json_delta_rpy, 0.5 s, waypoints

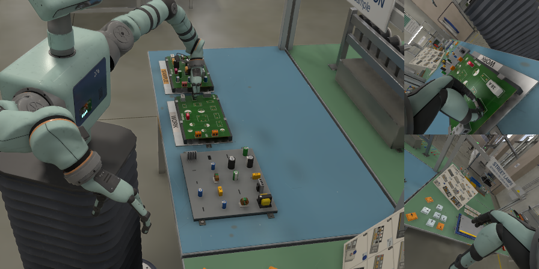R 366 -433 423, 0 0 -100, 100 0 0, 81, tips 13 -10 103, 18 89 104, 3 90 105. L 209 615 38, 0 0 -100, -43 90 0, 11, tips 12 -22 104, 13 -55 105, 6 -37 56. Base. Camera 635 -942 1040, -19 78 -60, 96 27 4

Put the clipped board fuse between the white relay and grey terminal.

{"right": {"position": {"x": 0.0, "y": -0.3, "z": -0.1}, "rotation": {"roll": 0.1, "pitch": 0.0, "yaw": 0.0}}, "left": {"position": {"x": -1.3, "y": -0.4, "z": -5.0}, "grip": 0.00, "thumb": {"thumb_x": 2.0, "thumb_y": -5.9, "thumb_z": -1.0}, "index": {"index_x": 0.5, "index_y": 4.8, "index_z": -1.3}, "middle": {"middle_x": 0.0, "middle_y": 0.0, "middle_z": -0.5}}, "base": {"forward": 0.0, "left": -0.2, "turn_left": 0.0}}
